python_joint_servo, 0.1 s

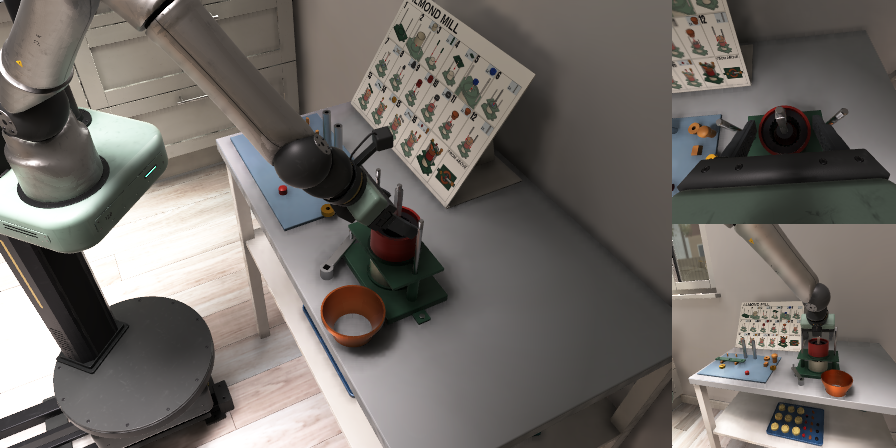R joints 8 34 4 102 67 33 73, 666 64 162, 47 49 -73, 72 -69 0, 81. Torso joints 491. Camera 821 -591 806, -26 66 -71, 93 36 -1
arm.servo_j([0.141, 0.593, 0.068, 1.776, 1.170, 0.579, 1.280])
arm.gripper.move(0.081)
torso.move(0.491)

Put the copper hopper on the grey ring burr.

arm.servo_j([0.110, 0.535, 0.029, 1.757, 1.095, 0.626, 1.391])
